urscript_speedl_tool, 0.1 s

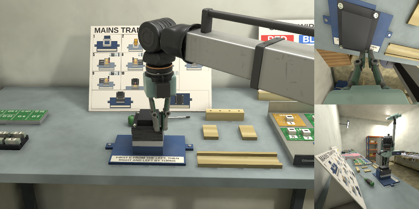R 1 402 769, 1 100 0, 98 -1 20, 8. Base. Camera 505, -1 41 91, 100 2 0

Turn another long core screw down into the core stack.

speedl(in_tool([0.000, 0.000, 0.000, 0.03, 0.02, 0.24]), a=5)
rq_move(255)
set_base([0.000, 0.000, 0.00])
